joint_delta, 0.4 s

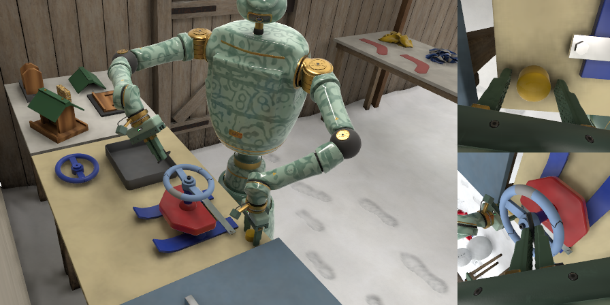R joints 87 32 -83 82 -92 77 7, 541 -60 1056, -1 61 -80, 25 -77 -59, 6. L joints 78 43 -108 93 93 -73 40, 449 245 813, 0 1 -100, -59 -80 -1, 60. Torso joints 372. Base. Camera 1384 600 1788, -75 -38 -55, -50 86 8

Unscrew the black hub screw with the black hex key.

R463442536502511431693494 L538528511546541467518500 B500500500
